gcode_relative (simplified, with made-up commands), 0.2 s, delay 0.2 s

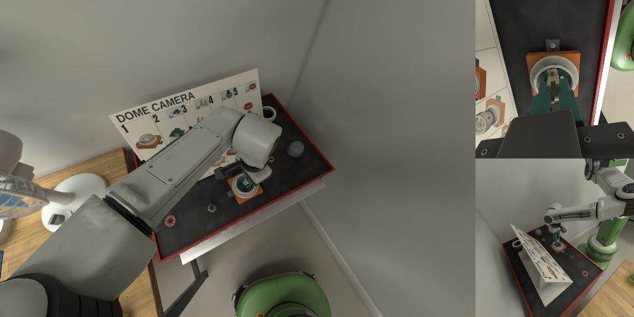R 659 112 89, 0 0 -100, -92 -40 1, 16. Base. Head -11 64. Camera 503 183 571, 43 -8 -90, -19 -98 0

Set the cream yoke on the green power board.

G91 G1 X-0.3 Y0.7 Z-1.3 A0.1 B-0.1 C-0.8 S10.3
